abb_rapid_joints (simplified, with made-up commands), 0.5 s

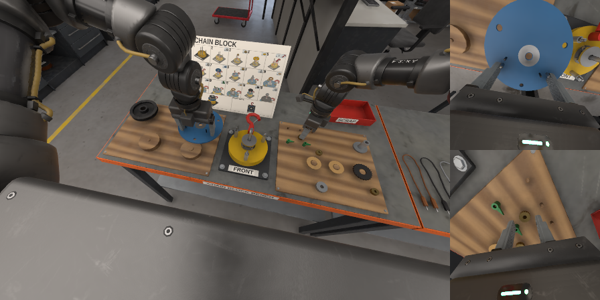R joints 100 22 -126 82 -59 13 -97, 593 -241 45, 0 0 -100, 92 -39 0, 42. L joints 113 25 -109 128 -71 6 10, 433 171 163, 7 0 -100, -2 -100 0, 96. Torso joints 796. Base. Camera 119 13 588, 51 10 -86, 19 -98 0
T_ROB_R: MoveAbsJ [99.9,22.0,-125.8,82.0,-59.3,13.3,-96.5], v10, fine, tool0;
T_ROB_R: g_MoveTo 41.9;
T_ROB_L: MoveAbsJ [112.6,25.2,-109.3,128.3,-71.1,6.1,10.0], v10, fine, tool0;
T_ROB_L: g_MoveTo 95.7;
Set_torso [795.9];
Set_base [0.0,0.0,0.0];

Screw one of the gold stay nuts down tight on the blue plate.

T_ROB_R: MoveAbsJ [99.9,22.1,-125.8,82.3,-59.1,12.9,-96.3], v10, fine, tool0;
T_ROB_L: MoveAbsJ [115.6,5.9,-107.5,114.8,-67.9,12.2,16.7], v300, fine, tool0;
T_ROB_L: g_MoveTo 80.0;
